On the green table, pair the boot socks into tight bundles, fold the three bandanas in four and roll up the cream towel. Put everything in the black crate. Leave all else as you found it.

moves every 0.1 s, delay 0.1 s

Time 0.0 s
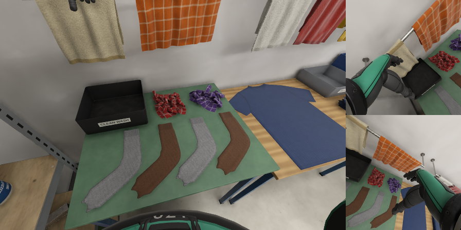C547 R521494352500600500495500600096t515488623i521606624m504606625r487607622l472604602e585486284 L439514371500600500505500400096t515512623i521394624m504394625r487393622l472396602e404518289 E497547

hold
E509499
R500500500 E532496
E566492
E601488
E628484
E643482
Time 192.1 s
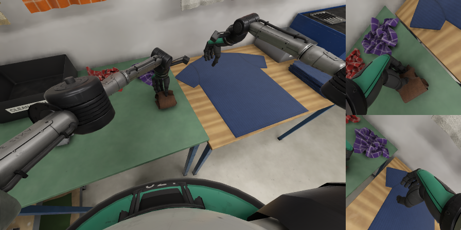C555 R544598397500600500457500590034t515522624i521572625m504571625r488572621l473574609e595545301 L492629374510594467527466410013t515469624i521441626m504439625r486438623l471439611e455552294 E491554

L500499502t500510500i500490499m500491500l501491499
L499499502t500503500i500497499
Li500501500m500500501r500499500
L500499502t500498500
L500499502
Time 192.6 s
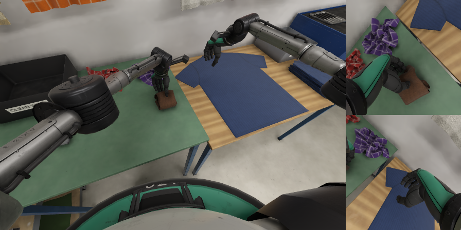C555 R544598397500600500457500590034t515522624i521572625m504571625r488572621l473574609e595545301 L491628375510594467527466410036t515479624i521428625m504428625r487429622l472426609e458551294 E491554

L499499502
L499499501
L500499501
hold
hold
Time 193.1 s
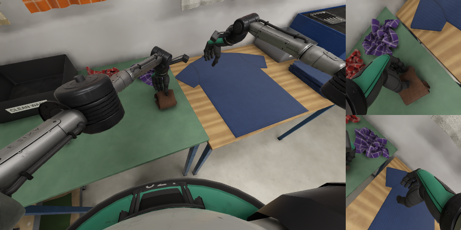C555 R544598397500600500457500590034t515522624i521572625m504571625r488572621l473574609e595545301 L491628376509594467526466410034t515478624i521428625m504429626r487428622l472426609e461551293 E491554

hold
L500493500503500501500
L499486500505501502500
L497478498509502502500
L497474496511503502500e451494503
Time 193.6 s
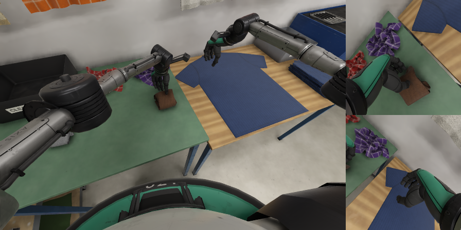C555 R544598397500600500457500590034t515522624i521572625m504571625r488572621l473574609e595545301 L491624376507596472526471408034t515478624i521428625m504429626r487428622l472426609e454551295 E491554

L493476488513505503500
L490481479514507503500
L486487472512508502500
L484490469510508502500
L483493469507507501500
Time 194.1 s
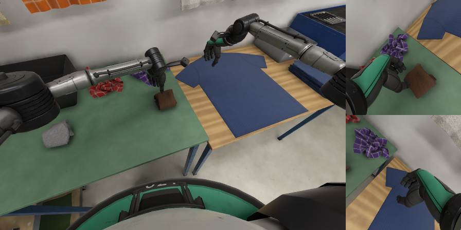C555 R544598397500600500457500590034t515522624i521572625m504571625r488572621l473574609e595545301 L486615369501600494518494402034t515478624i521428625m504429626r487428622l472426609e427549293 E491554

L482494469505507501500
L479495472502507500500e464494483
L476495474500507500500e465491482
L474495477499507500500
L473497477499507500500
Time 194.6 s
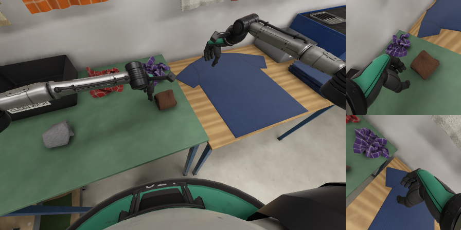C555 R544598397500600500457500590034t515522624i521572625m504571625r488572621l473574609e595545301 L475612354500600501506501400034t515478624i521429625m504429626r487428622l472426609e406547285 E491554

L472496479499507500500
L471497480499506500500
L473498483500505500500
L476499486500505500500
L482499490
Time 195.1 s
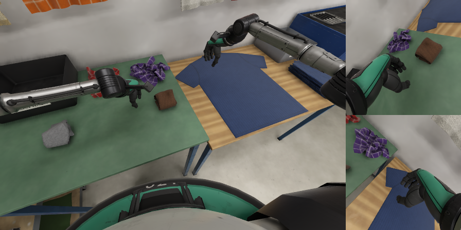C555 R544598397500600500457500590034t515522624i521572625m504571625r488572621l473574609e595545301 L462611345500600501495501400034t515478624i521429625m504429626r487428622l472426609e392545273 E491554

L487499494499502500500
L493500497
Le498495499
hold
hold
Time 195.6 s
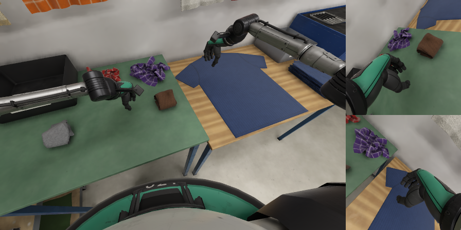C555 R544598397500600500457500590034t515522624i521572625m504571625r488572621l473574609e595545301 L457611342500600500492500400034t515478624i521429625m504429626r487428622l472426609e387543267 E491554

hold
L503500502500503500500t500506500i500494500m500494500r500494500l500494500
L507500504500507500500t500512500i500489500m500488500r500488500l500488500
L511499507500511500500t500516501i500484500m500484500r500486500l501487500
L514499509500513500500t500518501i500483500m500483500r500483500l501488498
L516499511500515500500t500518500i500483500m500483500r500482500l501489496
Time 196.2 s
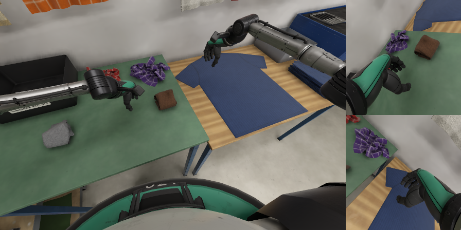C555 R544598397500600500457500590034t515522624i521572625m504571625r488572621l473574609e595545301 L459611344500600500484500401055t515488624i521418626m504418626r487418622l472415610e388543269 E491554

L517500511500516500500t500517498i500483499m500482499r500482499l500487495
L518500512500517500500t500512498r500487499l499489495
L519500512501517500500i500494499m500493500
L519499512501517500500l499496498
L519499511500517500500l500499499
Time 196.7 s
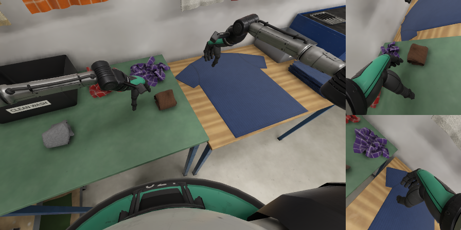C555 R544598397500600500457500590034t515522624i521572625m504571625r488572621l473574609e595545301 L468611350500600500457500410096t515512623i521395624m504395625r487394621l472398603e393542275 E491554

L519500512500517500500l500499500e516496516
L519501512500517500500l500499499e517496516
L519501512500517500500l501500500
L520502512500517500500l500499500
L520505513500517500500
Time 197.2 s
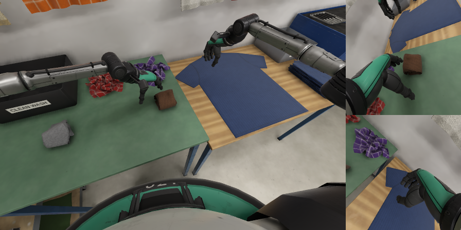C555 R544598397500600500457500590034t515522624i521572625m504571625r488572621l473574609e595545301 L478611356499600500432499427096t515512623i521394624m504394626r487393621l472396602e401540283 E491554

L520506513500517500500
L519508513501516499500
L519510511501516499500
L517512511501516500500
L515515509500515500500
